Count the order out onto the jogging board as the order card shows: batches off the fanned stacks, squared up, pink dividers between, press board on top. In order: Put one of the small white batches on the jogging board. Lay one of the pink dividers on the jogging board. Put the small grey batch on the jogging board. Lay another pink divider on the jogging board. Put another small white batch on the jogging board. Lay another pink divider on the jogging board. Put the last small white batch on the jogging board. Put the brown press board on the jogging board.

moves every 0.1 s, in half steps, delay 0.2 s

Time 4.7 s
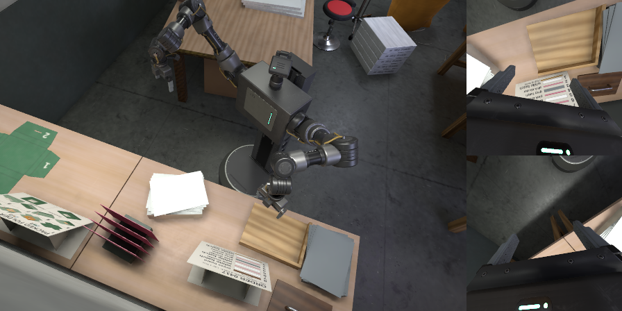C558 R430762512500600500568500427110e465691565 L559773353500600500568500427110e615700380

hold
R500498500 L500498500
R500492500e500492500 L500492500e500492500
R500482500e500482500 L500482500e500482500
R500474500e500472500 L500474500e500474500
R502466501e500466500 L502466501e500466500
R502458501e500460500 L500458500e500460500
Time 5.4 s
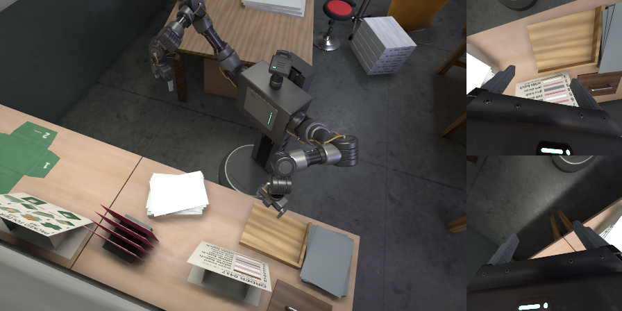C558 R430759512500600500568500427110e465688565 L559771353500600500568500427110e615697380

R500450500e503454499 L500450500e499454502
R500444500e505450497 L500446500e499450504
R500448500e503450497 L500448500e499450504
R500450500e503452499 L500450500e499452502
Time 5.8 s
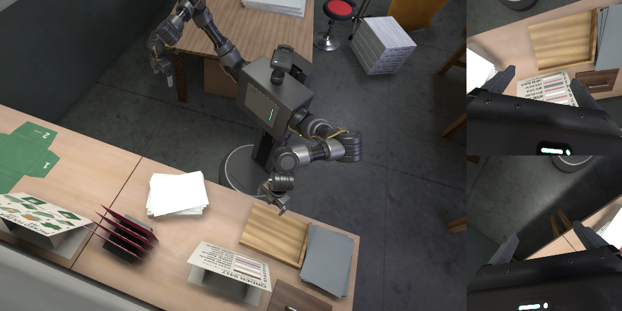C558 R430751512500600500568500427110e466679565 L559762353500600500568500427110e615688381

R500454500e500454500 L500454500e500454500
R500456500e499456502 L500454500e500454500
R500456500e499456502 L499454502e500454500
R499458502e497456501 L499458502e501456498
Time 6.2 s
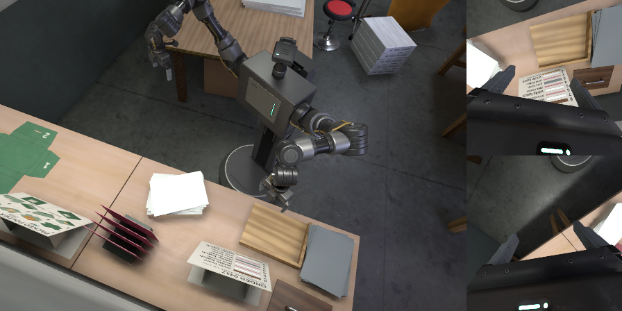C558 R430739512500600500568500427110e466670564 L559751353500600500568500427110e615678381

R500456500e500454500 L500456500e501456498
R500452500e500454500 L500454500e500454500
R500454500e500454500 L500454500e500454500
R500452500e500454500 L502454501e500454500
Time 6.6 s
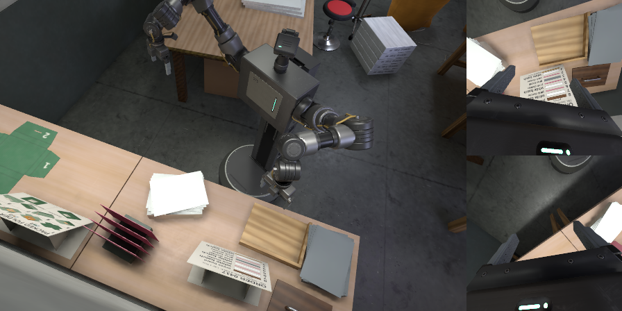C558 R430730512500600500568500427110e466660564 L559741353500600500568500427110e615669381

R500456500e500456500 L502456501e500456500
R500456500e500456500 L500456500e500456500
R502456501e500456500 L500454500e500454500
R500456500e499456502 L500456500e500456500
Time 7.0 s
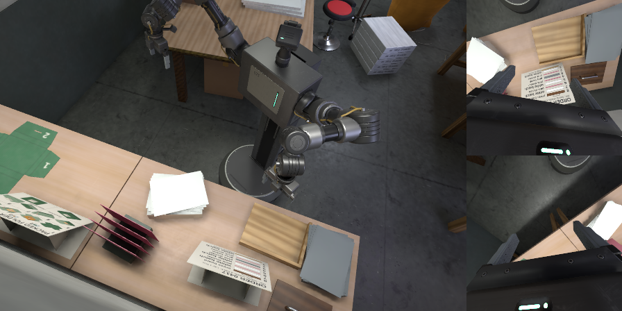C558 R430722512500600500568500427110e466651564 L559734353500600500568500427110e615660381

R500454500e500456500 L500454500e500456500
R500456500e500456500 L500456500e500456500
R500454500e500454500 L500454500e500454500
R500456500e500454500 L500456500e500454500
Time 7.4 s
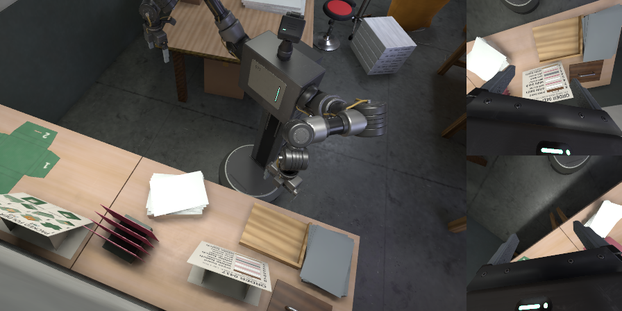C558 R430713512500600500568500427110e466642564 L559724353500600500568500427110e615651381

R500454500e500454500 L500456500e500456500
R502456501e500456500 L500456500e500456500
R500454500e500456500 L502454501e500456500
R500456500e500456500 L500454500e500456500
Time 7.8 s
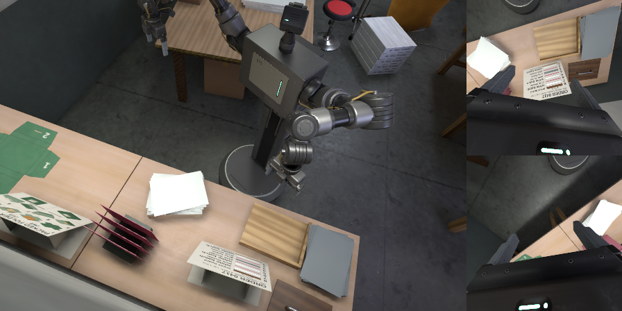C558 R430704512500600500568500427110e466633564 L559715353500600500568500427110e615642381

R500456500e500454500 L500454500e500456500
R501456503e499456502 L500458500e500456500
R499456502e499456502 L500458500e500456500
R500456500e500456500 L499458502e500456500
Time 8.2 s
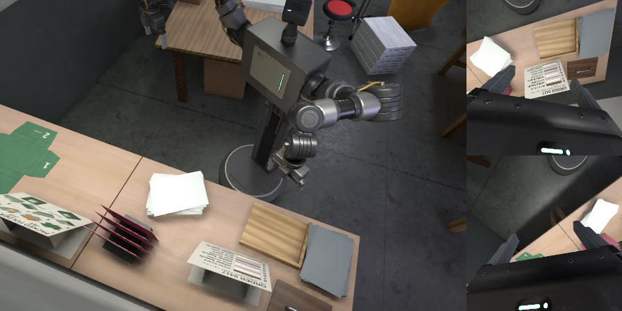C558 R430694512500600500568500427110e466624564 L559705353500600500568500427110e615633381

R500462500e497458501 L499460502e501458498
R500468500e492462504 L500468500e504462495
R500478500e494474505 L503478499e504474495
R500486500e497484501 L500486500e503484499
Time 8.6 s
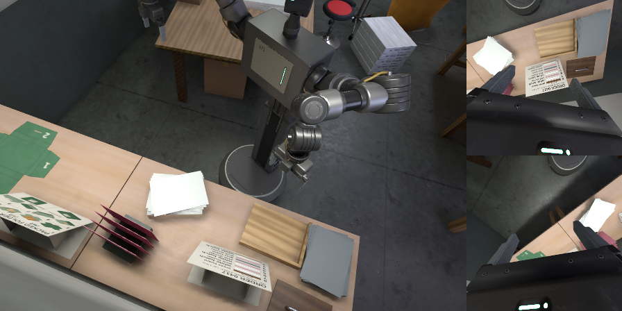C558 R430687512500600500568500427110e465616565 L559698353500600500568500427110e615625380

Le500496500
L500496500
hold
hold
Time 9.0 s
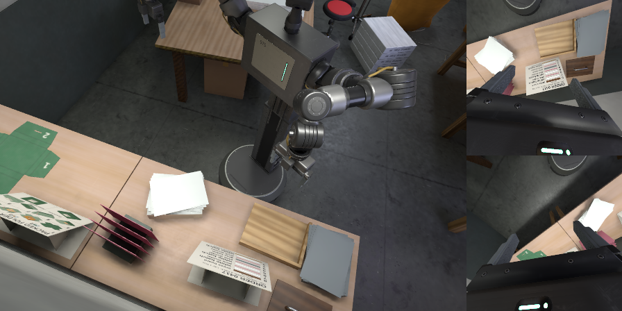C558 R430685512500600500568500427110e465614565 L559696353500600500568500427110e615623380

hold
R497512501499498502460 L505510497497504501460e512498502
R494528505496494505460 L511528493496508505460e525502499
R487558509493490510460 L521554488493514510460
R483580514489484515460 L529576482490522514460
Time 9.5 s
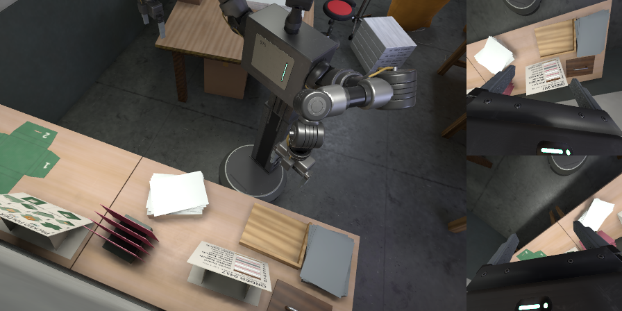C558 R429687512499600499569500428104e464615567 L560698352499600499566500425107e618623380

R480600517488480519460 L536592478486526517460
R479606514487478521460 L539600474484528518460
R479610514487478521461 L539602474483530520460
R481612513487476523500 L539602476485532521460
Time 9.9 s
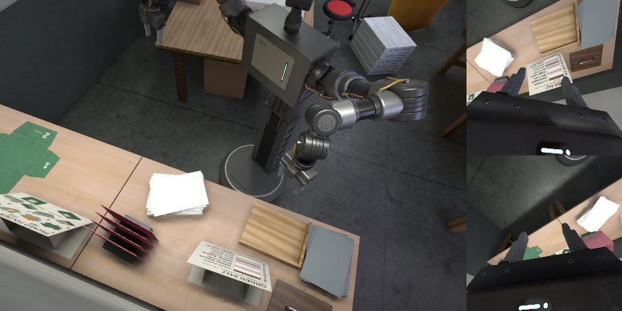C558 R426703515489599492576503436054e457627579 L565713349489599492555500416070e633634374

R483612514487472523500 L539598481486530519466
R485612514486472525500 L541598483486530519500
R486610517488470526500e477616562 L542596486486532519500
R489606515490470526500e485624562 L541596488486534519500
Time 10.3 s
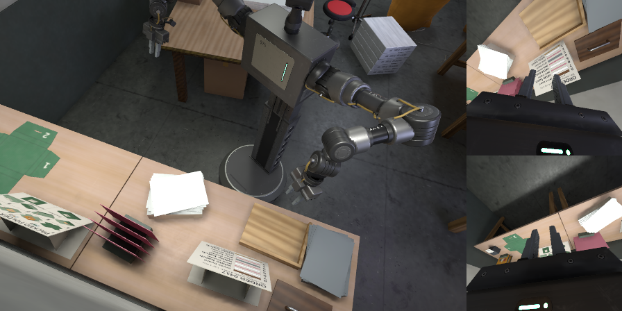C558 R422726517476595480586511450022e450645590 L573734344474596486536496407022e651654370

R493606517492470525500 L543596488486534517500
R497602516494470525500 L545596489486534517500
R501600517496470526500 L546594493486534517500e573666550
R504598520498470527500 L546592500487534515500e559656560
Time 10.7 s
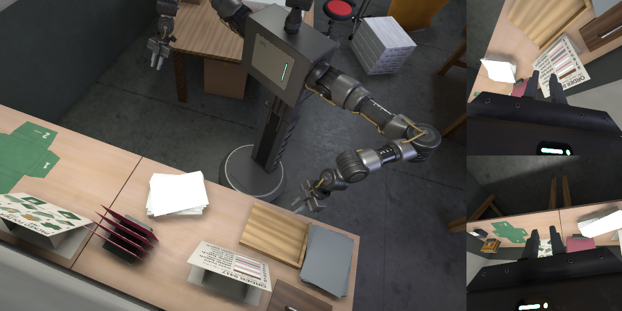C558 R420747520466588468591523467022e449671602 L582753341459590486514491401022e668682374

R507600523501472530500 L549590503486534512500e544626562
R513600527505472531500e591680559 L546584508484534512500e535586557
R518598531510474530500e609664548 L546582514482534511500e532558552
R523594532512476529500e626652539 L545580518482534511500
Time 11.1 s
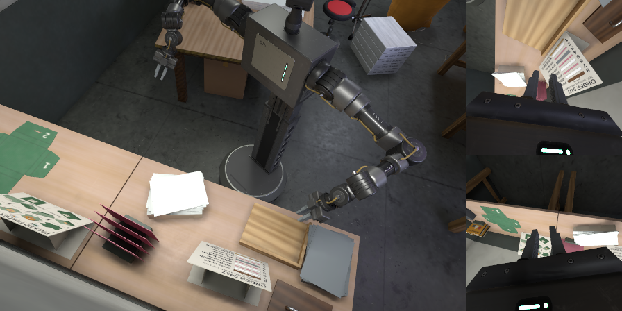C558 R421767524457581459590540485022e461704615 L591772341446584490491482402022e678708386

R534590532514478529500e646646528 L540576525482534509500
R543584530515480532500e667636514 L532570531481534507500
R554578529515482532500e689628498 L518562535481532507500
R568572525515482534500e708614478 L508556536479530506500
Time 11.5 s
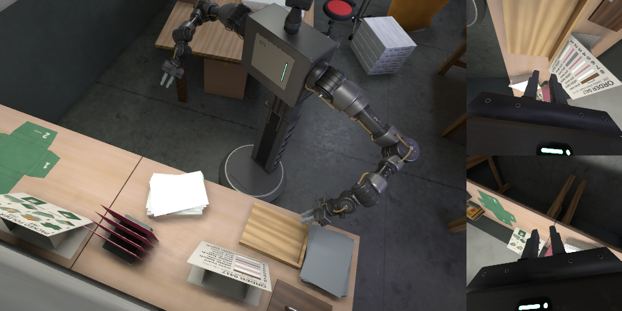C558 R427786529449575458581558504022e488733621 L599788345439579494470470409022e682716394

R581558515513482533500e715594462 L494544532477530507500
R593544504511484533500e706566449 L485534527477530507500
R600524487508482530500e684538446 L481522519477528507500
R604512476504482526500e662514450 L479516514475526507500
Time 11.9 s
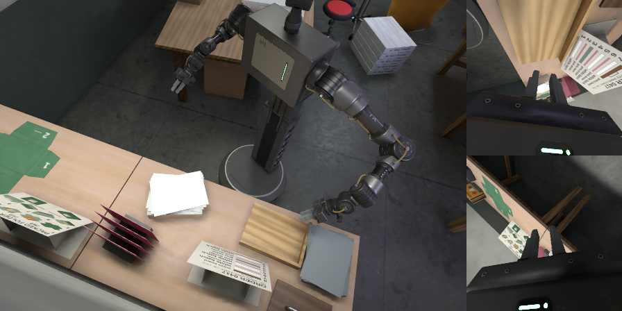C558 R441799533439567457566573520022e528751614 L600798352434575496454455424022e683721398

R603496465501480523500 L477508512473526506500
R603490457500478521500 L477502512472526508500
R596482452499478516500 L478498510470524508500
R588480454498480514500 L480498511470522508500
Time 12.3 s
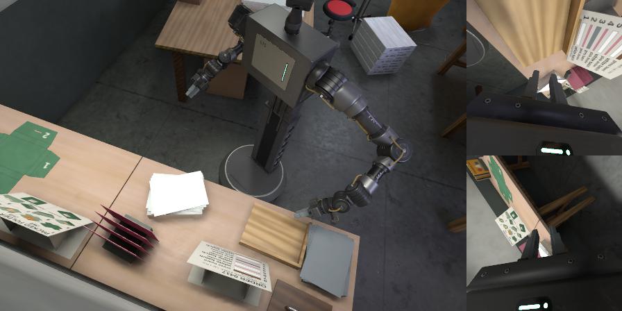C558 R465800527434556449547583530022e557752606 L595801355429570496443439446022e683723399

R566482464497486510500 L481494509470520508500
R543488476498490506500 L483494507472518508500
R519494487 L488494505479514506500
L492496504486510504500
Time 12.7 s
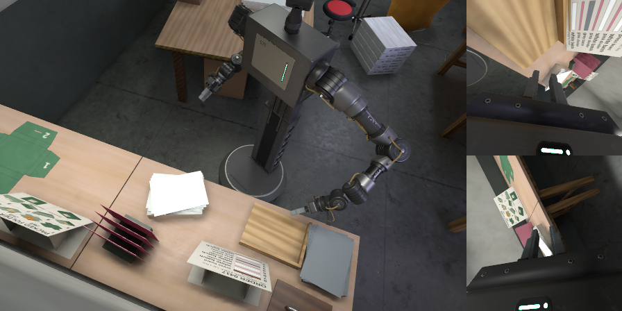C558 R478797520436550442538586533022e569748602 L592800357425566493440428465022e683725402

L495496503
hold
L500500500
hold
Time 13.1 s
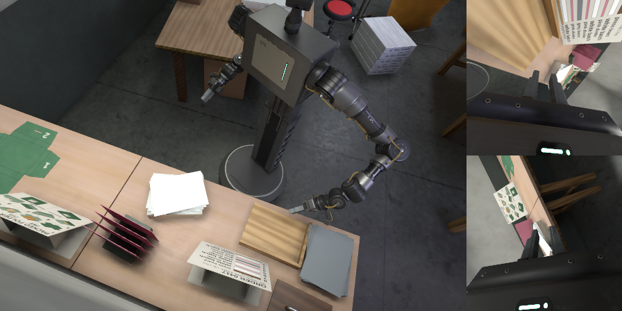C558 R479796519436550441537587534022e569747602 L590800358423563492440424475022e684726402

hold
B501500497
B505500487
B512500473
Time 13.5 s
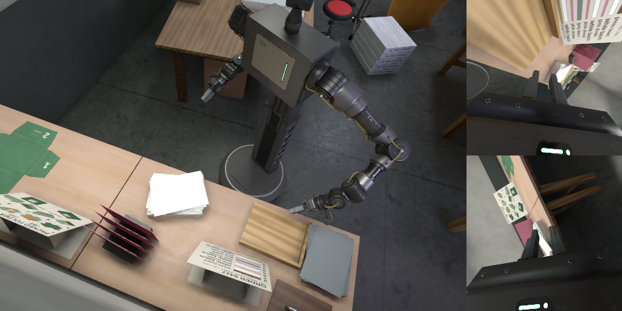C558 R479796519436550441537587534022e569747602 L591800358423563492440424475022e683726402

R498502499 L494500498 B518499458
R496502499 B523499446
B528498435
L496502499 B531498429
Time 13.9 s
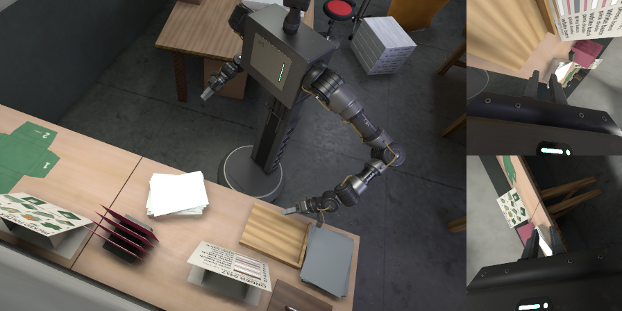C558 R477796524431550447539587530022e574747598 L573800354422563499439424480022e666726387

B533498424
B534498422
L497498501 B533498423
R499500502 B532498426
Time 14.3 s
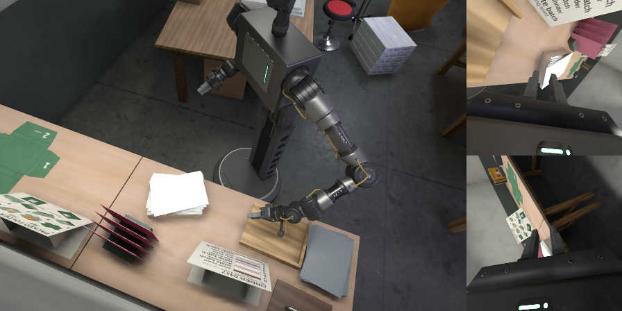C558 R472796537422550462545587522022e583747590 L531800351424563515436424493022e628726364

B529498433
R501500503 B525498441
L504498501 B520499454
B514499468
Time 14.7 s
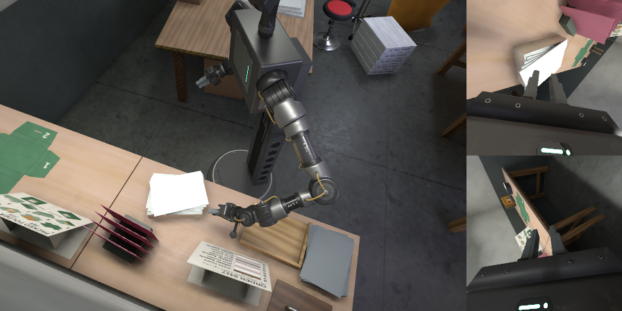C558 R469796551416550479549587512022e589747581 L489800357429563530435424507022e588726350

B508499483
R503498499 L506500500
hold
hold
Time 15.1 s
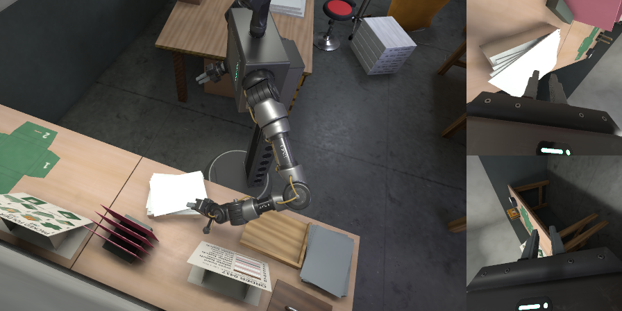C558 R469796557415550486550586508022e590747577 L473800361431563536436424512022e576726347

L500498500
L498500499
hold
hold
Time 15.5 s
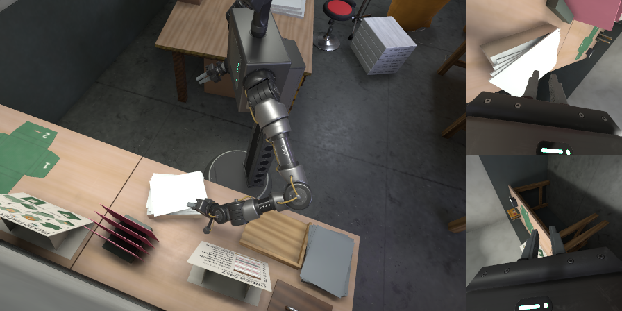C558 R469796557415550486549587508022e590747577 L474800361431563536436424512022e576726347

hold
L511498505499504502500 B500500500
L522498511499510504500
L542502521498518506500
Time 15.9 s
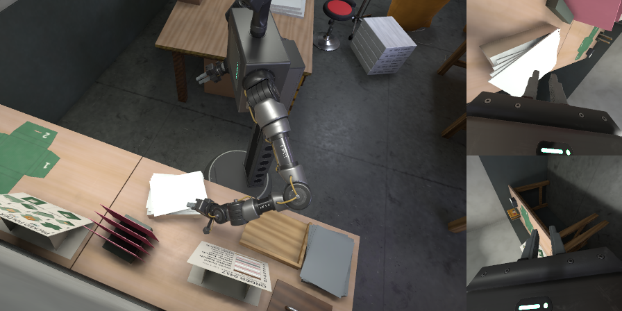C558 R469796557415550486549587508022e590747577 L474800361431563536436424512022e577725347

L558506530495524509500
L574514538495528511500
L579522541494530513500
L579530541494530513500
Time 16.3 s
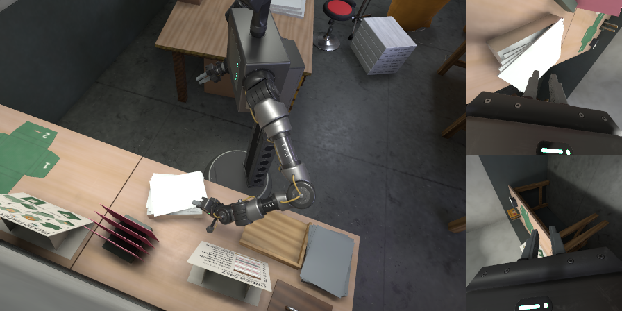C558 R469796557415550486549587508022e590747577 L483801366434561543442421522022e582722348

L571534541494528513500
L553530531496520511500
L534520519498514508500
L516510509
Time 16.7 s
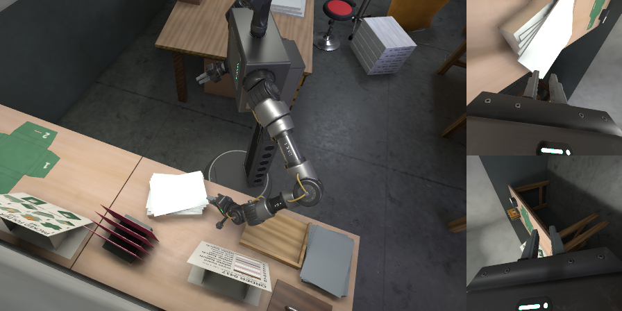C558 R469796557415550486549587508022e590747577 L498806374438557554455418535022e586721350

hold
hold
hold
L498508499503500503500
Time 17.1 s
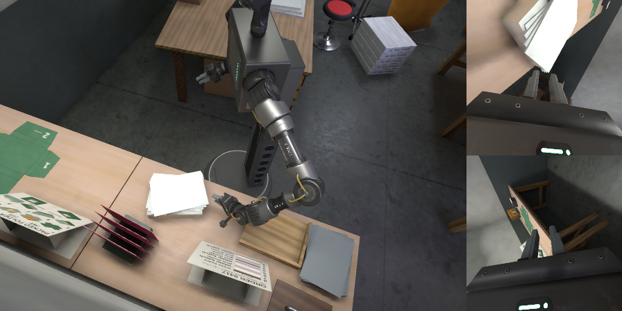C558 R469796557415550486549587508022e590747577 L501808376439556556459417538022e586721350

L497520501506500506500
L495540503511500512500
L492556504514500515500
L490562505517500518500
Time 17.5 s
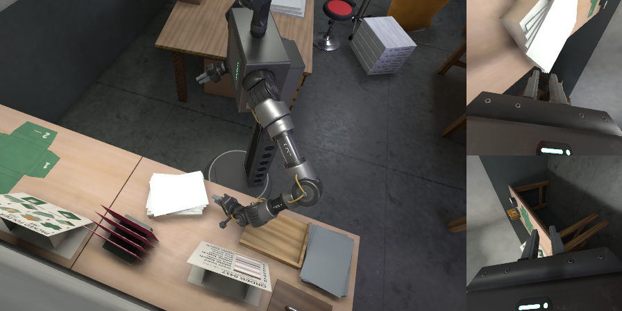C558 R469796557415550485549587508022e590747577 L501812376437551558462414534022e585726352

L490560505516500517500
L492548504512500514500
L495532503508500509500
L486518504
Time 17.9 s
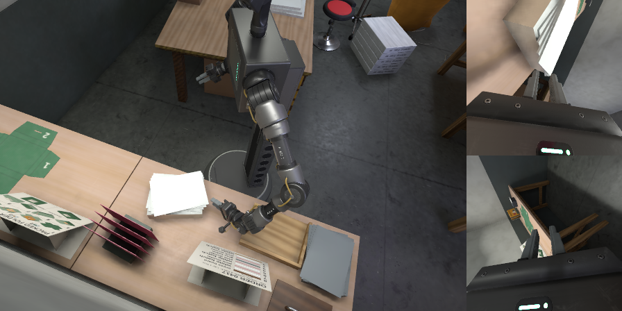C558 R469796557415550486549587508022e590747577 L499824377431536563473407524022e576740357

L475510507
L473506506
L477500506
L489496503
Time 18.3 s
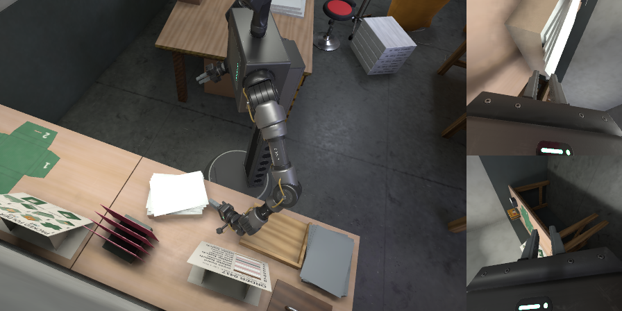C558 R469796557415550486549587508022e590747577 L495827378431534564475406523022e572744358

L496492501
L500484500
L500478500
L499480502
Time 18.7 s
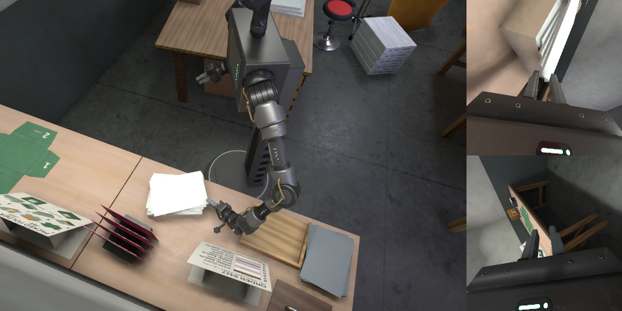C558 R469796557415550486549587508022e590747577 L493824378431534564475406523022e572743357

L496486501
L489492503
L482496505
L481500509
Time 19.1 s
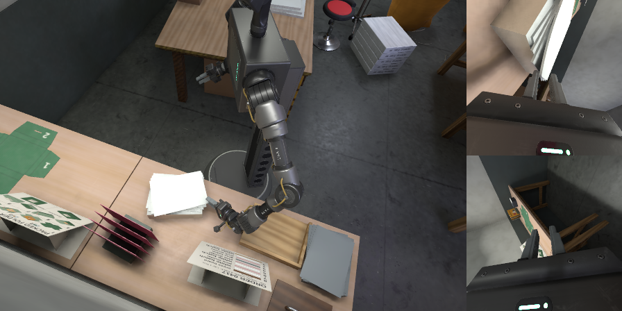C558 R469796557415550486549587508022e590747577 L492822378431535564474406523022e574742356

L483502507
L488502505
hold
hold
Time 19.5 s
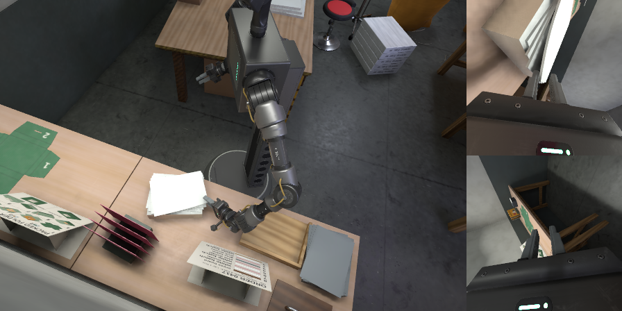C558 R469796557415550486549587508022e590747577 L489822379431534564474406523022e572743357

L502498501500500500478
hold
hold
hold
hold
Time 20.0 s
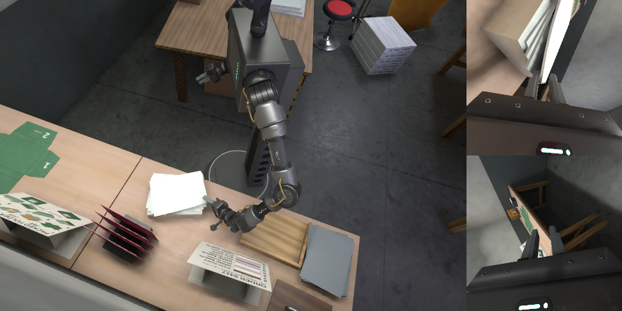C558 R469796557415550486549587508022e590747577 L489822379431535564474406523006e572743357

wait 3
L498494499499500496500
L497486501499500491500
L496470501495500482500
L494458500494500473500
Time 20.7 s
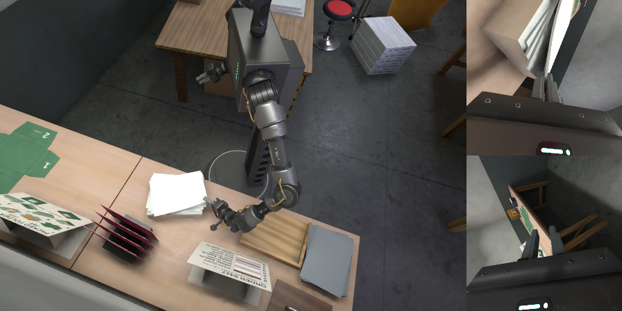C558 R469796557415550486549587508022e590747577 L489821379432537563472407524004e573742356

L491444501495500469500
L487434502497498470500e508444469
L480424504499498470500
L473418506500498473500
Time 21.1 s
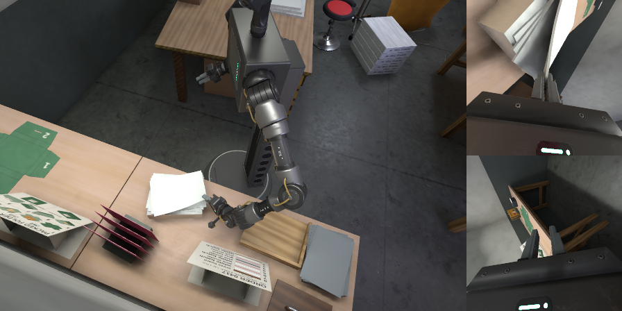C558 R469796557415550486549587508022e590747577 L488812380439550562457414526004e576731350

L465414510501498477500
L462412513501496482500
L455410516502496486500
L449408516504496489500
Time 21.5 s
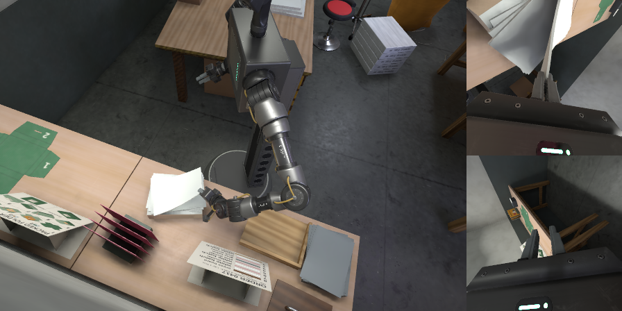C558 R469796557415550486549587508022e590747577 L482796381448560560441423526004e572720343

L442408518502496492500
L440406519502496492500
L440408519504498495500
L440410517504498495500
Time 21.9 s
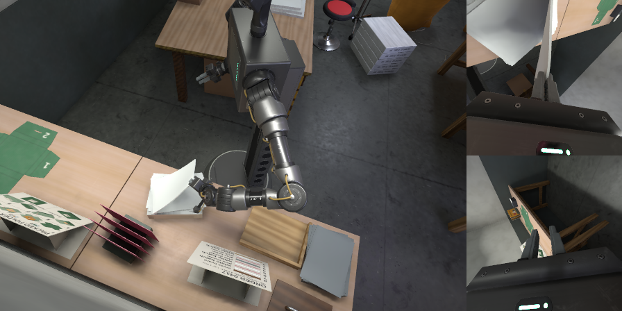C558 R469796557415550486549587508022e590747577 L472777385450563559435427523004e564712338

L445418516
L449422516e451482489
L449422518e450522499
L446418519e443538503
